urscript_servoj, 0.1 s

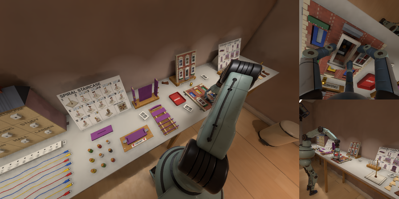R joints 64 59 66 6 54 -155, 272 -579 66, 1 1 -100, 5 100 1, 55, tips 0 -44 146, 27 16 146, -26 17 146. Torso joints 318. Base. Camera 35 173 745, 55 -31 -78, -49 -87 0
servoj([1.1226, 1.0322, 1.1515, 0.0995, 0.9345, -2.7005])
rq_move(157)
set_thumb([0.000, -0.044, 0.146])
set_index([0.027, 0.016, 0.146])
set_middle([-0.026, 0.017, 0.146])
set_torso([0.318])
set_base([0.000, 0.000, 0.0000])

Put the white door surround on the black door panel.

servoj([1.1230, 1.0533, 1.1531, 0.0942, 0.9064, -2.7215])
rq_move(184)
set_thumb([0.000, -0.035, 0.145])
set_index([0.027, 0.012, 0.145])
set_middle([-0.024, 0.011, 0.145])
